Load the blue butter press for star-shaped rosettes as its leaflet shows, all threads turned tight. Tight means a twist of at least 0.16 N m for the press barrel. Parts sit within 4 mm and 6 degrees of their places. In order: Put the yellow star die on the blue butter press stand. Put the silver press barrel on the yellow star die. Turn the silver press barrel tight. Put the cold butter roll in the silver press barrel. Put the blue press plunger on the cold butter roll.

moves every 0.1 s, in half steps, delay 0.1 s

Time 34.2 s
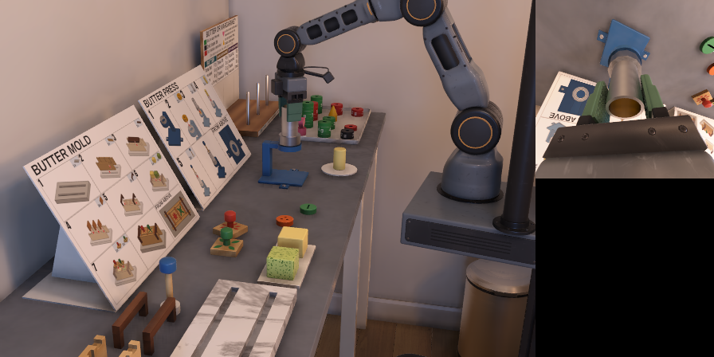C521 R514621678500600500534499406053e588544650

hold
hold
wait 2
R502480501
R509462503500498500503
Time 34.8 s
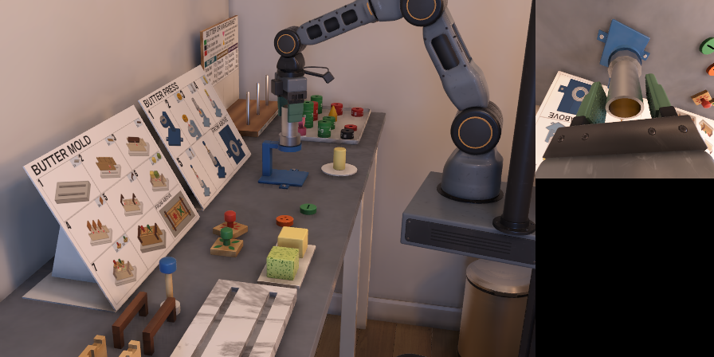C521 R514621678501600500534499406056e589544649

R529464512500488500500
R548484521500476500500
R565512528500456500500
R575532534500440500500
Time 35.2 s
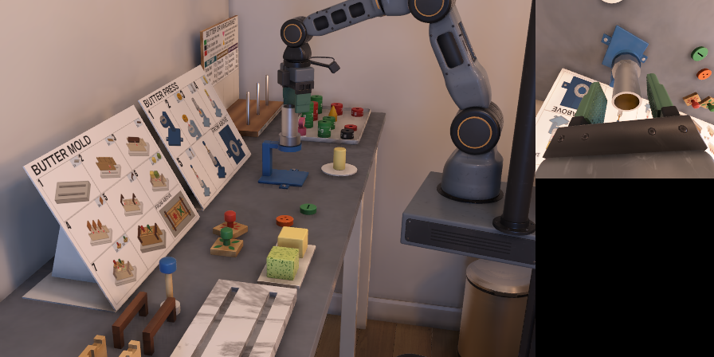C521 R521615681500600500546500411059e596540649

R577542533500430500500
R572542532502424499500
R567546530501422498500
R565552528501424498500
